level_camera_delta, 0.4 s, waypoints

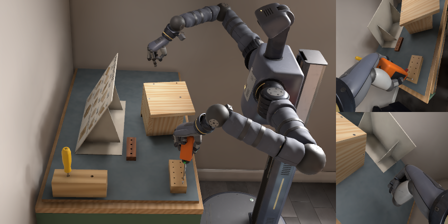R 7 884 1749, 0 100 0, -92 0 -38, 0, tips 21 44 80, 17 48 124, 7 43 74, -10 40 66, -22 39 59. L 128 871 1088, -2 100 -2, 77 0 -64, 33, tips 31 -21 124, 23 -73 126, 6 -67 124, -10 -43 56, -22 -42 51. Base. Camera 1093, 4 55 83, 100 -8 0

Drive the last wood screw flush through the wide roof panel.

R500500500t500501500i500500500m500500500r500500500l500500500 L500504500500500500486t498466488i499519495m499512495r500501500l500500500 B500500500
